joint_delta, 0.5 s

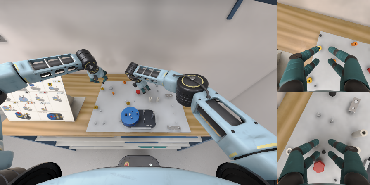R joints 82 -6 -103 46 -110 88 31, 581 -49 55, 18 -38 -91, -91 -42 0, 22, tips 19 -19 131, 19 19 131, -19 19 131, -19 -19 131. L joints 100 49 -109 96 -108 67 -23, 593 262 145, 41 11 -91, 26 -97 0, 22, tips 19 19 131, 19 -19 131, -19 -20 131, -19 19 132. Torso joints 747. Base. Head 0 52. Camera 130 2 581, 62 0 -78, 0 -100 0

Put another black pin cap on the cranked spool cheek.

R472480489458492475491501t500500500i500500500m500500500r500500500 L499499500498501499499500t500501500i500500500m500500500r500500500 B500500500
